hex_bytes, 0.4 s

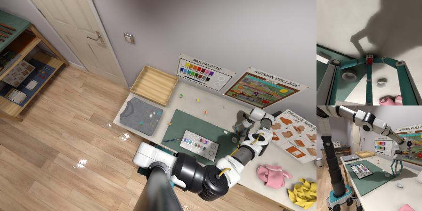R 718 1223 203, 2 94 -34, 89 -17 -43, 15, tips 0 -15 199, 13 9 199, -9 5 198. Base. Camera 2039, -1 93 36, 100 1 0

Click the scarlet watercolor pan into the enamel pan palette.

8257E87E0800800800FF1800800800800800800800800800800800800
